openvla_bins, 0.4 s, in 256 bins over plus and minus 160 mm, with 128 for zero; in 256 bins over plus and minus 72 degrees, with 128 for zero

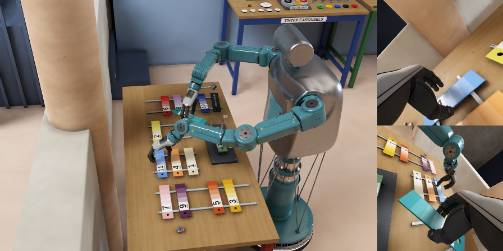R 4 -49 2044, -3 79 61, -57 49 -66, 40, tips 15 19 124, 22 74 125, 4 74 125. L -130 156 1910, -2 79 61, 99 -7 13, 50, tips 15 -14 124, 21 -79 125, 4 -79 125. Base. Camera 1333, 2 -79 -61

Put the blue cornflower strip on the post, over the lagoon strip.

143 131 122 129 106 110 68 128 128 128 128 128 128 128 128 128 128 128 128 128 128 128 133 128 128 128 128 128 128 128 128 128 128 128 128
